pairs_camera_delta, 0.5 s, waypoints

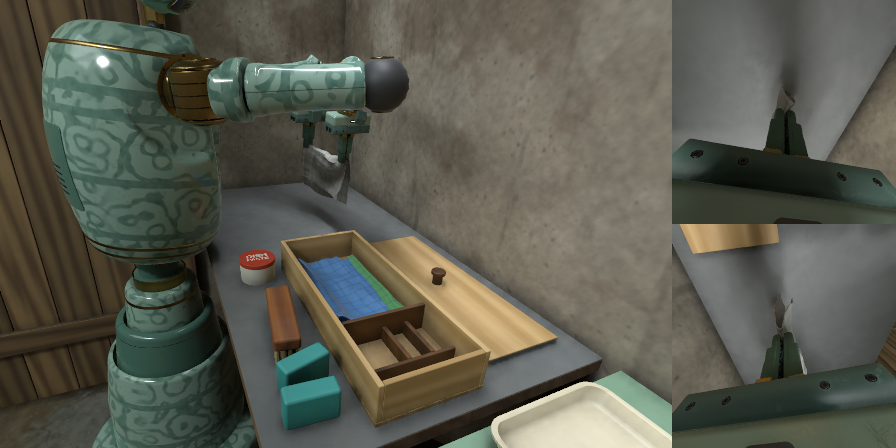R 20 -178 1035, -11 86 50, -86 17 -48, 3. L -87 -250 1193, -10 86 50, 86 -18 48, 2. Base. Camera 1263, 3 -92 -39

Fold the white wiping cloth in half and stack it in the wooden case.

R: position x=+9 y=+17 z=-57 rotation rx=-0.2 ry=-0.3 rz=-0.1 grip=+2 | L: position x=-1 y=+20 z=-62 rotation rx=+0.0 ry=-3.2 rz=-1.2 grip=+1 | base forward=+0 left=+0 turn_left=-0.1
